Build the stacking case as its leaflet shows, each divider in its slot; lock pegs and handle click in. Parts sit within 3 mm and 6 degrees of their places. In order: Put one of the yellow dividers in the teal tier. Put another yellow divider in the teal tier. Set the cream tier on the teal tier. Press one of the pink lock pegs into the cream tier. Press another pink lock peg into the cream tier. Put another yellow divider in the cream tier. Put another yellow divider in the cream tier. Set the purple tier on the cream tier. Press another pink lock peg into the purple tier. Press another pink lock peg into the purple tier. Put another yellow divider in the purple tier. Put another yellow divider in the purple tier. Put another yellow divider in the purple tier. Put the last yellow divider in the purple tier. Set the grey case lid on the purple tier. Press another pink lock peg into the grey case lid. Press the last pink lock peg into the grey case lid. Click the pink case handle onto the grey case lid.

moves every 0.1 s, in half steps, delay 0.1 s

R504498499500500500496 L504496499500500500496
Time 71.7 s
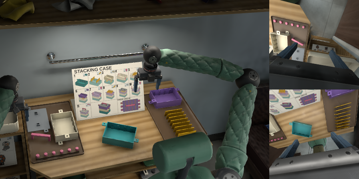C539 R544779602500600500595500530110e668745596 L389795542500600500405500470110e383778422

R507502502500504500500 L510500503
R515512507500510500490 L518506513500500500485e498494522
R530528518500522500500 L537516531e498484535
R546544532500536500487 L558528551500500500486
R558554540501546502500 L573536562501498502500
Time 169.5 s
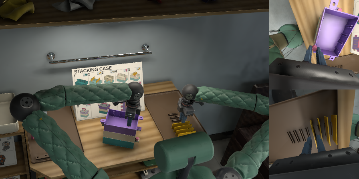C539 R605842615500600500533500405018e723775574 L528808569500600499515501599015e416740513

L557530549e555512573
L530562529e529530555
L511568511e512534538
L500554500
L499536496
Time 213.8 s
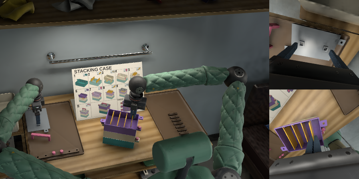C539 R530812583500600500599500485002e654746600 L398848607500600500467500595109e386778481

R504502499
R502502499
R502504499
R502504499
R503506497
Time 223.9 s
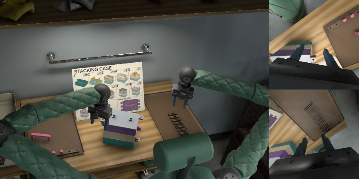C539 R593810610500600500599500486049e715766578 L484815563501600500410501544066e395750479

L387540449501530502500e454584400
L384542454498530501487e462582401
L383540461498530501500e474576409
L380542466499530503490e479574412
L389550472501528502500e486572424
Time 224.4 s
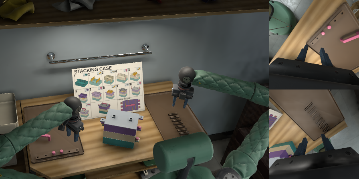C539 R593810610500600500599500486049e715766578 L452827551501600500427501568032e382773449

L406558478501524502497e492560439
L432562485501518502500e498538462
L460560491499510503500e497524482
L483542496499504503500
L495526498
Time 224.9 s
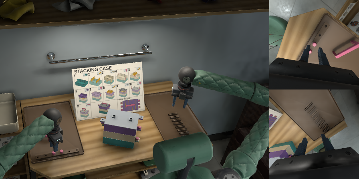C539 R593810610500600500599500486049e715766578 L432844546500600500440500580028e380788432

L501510497
hold
L502498499
hold
R502498499 L502496499
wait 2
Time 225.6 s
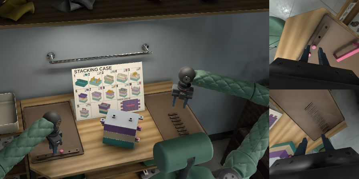C539 R593810610500600500599500486049e715766578 L432846546500600500440500580028e380790431

hold
hold
hold
L504496500
L506496500
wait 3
L501510497
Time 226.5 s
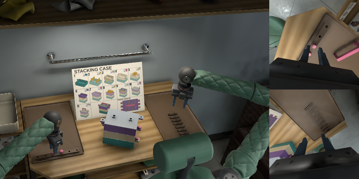C539 R593810610500600500599500486049e715766578 L432846546500600500440500580028e380789432

L501522497
L501524497
L502518499
L504508499
hold
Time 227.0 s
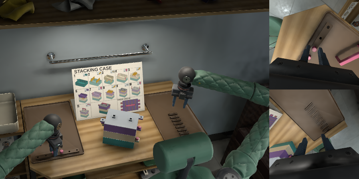C539 R593810610500600500599500486049e715766578 L432851546500600500440500580028e380791432

hold
L502496499500500500472
hold
hold
hold
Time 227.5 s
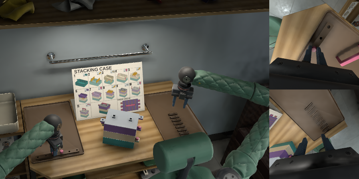C539 R593810610500600500599500486049e715766578 L432852546500600500440500580016e380791432

hold
hold
L501480497
L504460499500502500500
L515430507500506500500
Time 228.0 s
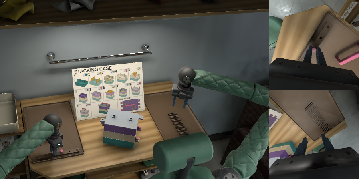C539 R593810610500600500599500486049e715766578 L432849546500600500440500580015e380791432

L532406518500512500500e501456542
L559404531500522500500e505436569
L581412544500530500500e511422590
L593424553500534500500e516422603
L598430555500536500500e522424609
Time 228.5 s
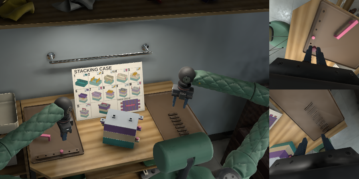C539 R593810610500600500599500486049e715766578 L447827554500600500456500590015e381778444

L600436554500538500500e529426611
L600436554502538499500e536434611
L600436554501538497500e541436608
L599442552499536498500e547440606
L591458549500534500500e546454598
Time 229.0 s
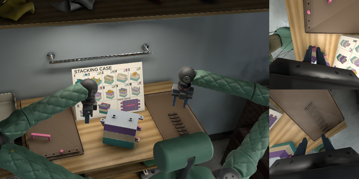C539 R593810610500600500599500486049e715766578 L474809570500600500491500600015e390758472

L579476545502530499500e542470589
L560502533502522499500e531488570
L539524519502516499500e519502550
L515526507
L504518500499502498500
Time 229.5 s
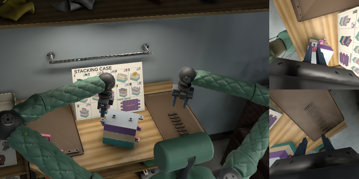C539 R594810610500600500599500486049e715766578 L491809580499600500514500599015e400750492

L499510496
L499502498500500500500
hold
hold
hold
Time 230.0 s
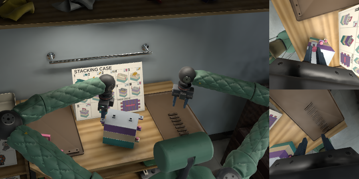C539 R594810610500600500599500486049e715766578 L492811580500600500514500599015e400751493

L499498496
hold
L499498496
L496498495
hold
hold
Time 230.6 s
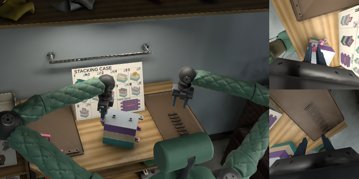C539 R594810610500600500599500486049e715766578 L491811579500600500514500599015e399751493

hold
hold
hold
hold
hold
hold
L502498499
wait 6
L499500498
L499504496
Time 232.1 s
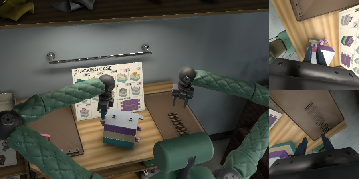C539 R593810610500600500599500486049e715766578 L491811580500600500514500599015e399751493

L499506496
L499506498
L499506498
L501506497
L501504497
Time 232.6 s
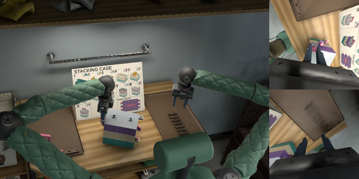C539 R593810610500600500599500486049e715766578 L491813579500600500514500599015e399752493

hold
hold
hold
L499506498
L499514498
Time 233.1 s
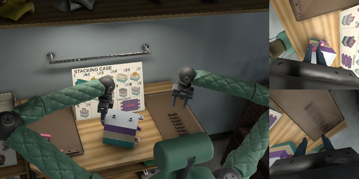C539 R593810610500600500599500486049e715766578 L491814579500600500514500599015e399752494

L499516498
L499516498
L499516498e504504511
hold
hold
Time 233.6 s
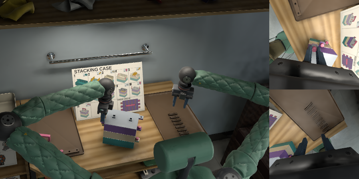C539 R594810610500600500599500486049e715766578 L491816579500600500514500599015e399753494

hold
L499502498
L499496498
hold
hold
L500494496
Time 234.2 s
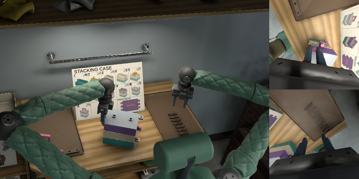C539 R593810610500600500599500486049e715766578 L491816580500600500514500599015e399753494

hold
L499496498502500499508
hold
L499498498500500500513
hold
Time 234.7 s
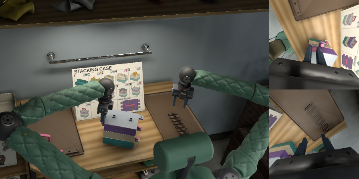C539 R593810610500600500599500486049e715766578 L491816580500600500514500599025e399753494

hold
L499500498
hold
hold
L500494496
L500482496
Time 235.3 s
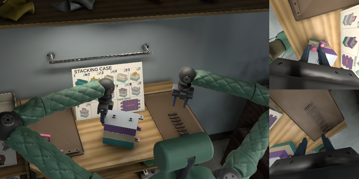C539 R593810610500600500599500486049e715766578 L491817580500600500514500599028e399753494

L494466496
L470456482
L443460464e474508443
L420496447e462528422
L406534439e455554414
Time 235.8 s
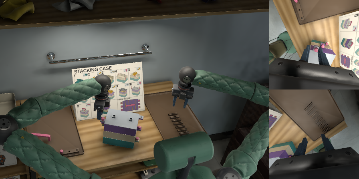C539 R594810610500600500599500486049e715766578 L485809576500600500514500599028e396753486

L402554439e453570411
L405562440e459572409
L407564441e465572406
L409564440e471574406
L418566448e479568416
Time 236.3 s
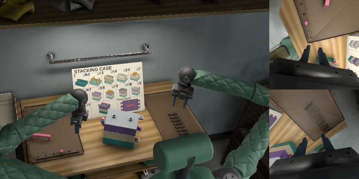C539 R593810610500600500599500486049e715766578 L459823560501600500514500599028e383771458

L431574453e486562428
L454570468e491546454
L474560482e497526480
L489540493
L499524496
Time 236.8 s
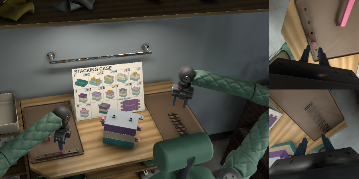C539 R593810610500600500599500486049e715766578 L442842549501600500514500599028e380786440

L502510499
hold
hold
hold
hold
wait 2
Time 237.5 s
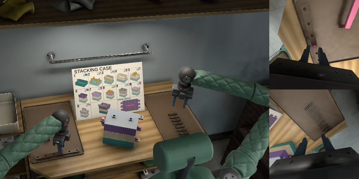C539 R593810610500600500599500486049e715766578 L442846549500600500514500599028e380787439

L504496499
L504496500
hold
L502496499
hold
L501498497
L502510499
L502522499
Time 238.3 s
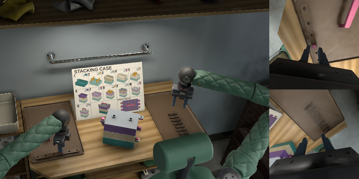C539 R593810610500600500599500486049e715766578 L442846549500600500514500599028e380787440

L502522499
L501518497
L501508497
L502500499
hold
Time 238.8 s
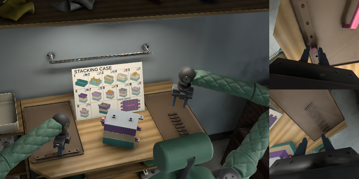C539 R593810610500600500599500486049e715766578 L442852549500600500514500599028e380788440

L502498499500500500472
hold
hold
hold
hold
